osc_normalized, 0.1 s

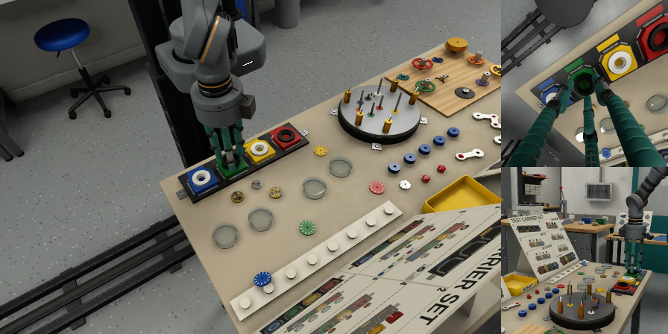R 426 -102 49, 0 0 -100, -17 98 0, 42. Base. Camera 906 -279 616, -58 27 -77, 51 86 -8

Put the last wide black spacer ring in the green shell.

[-0.001, -0.003, -0.021, 0.000, 0.000, 0.000, 0.41, 0.000, 0.000, 0.000]
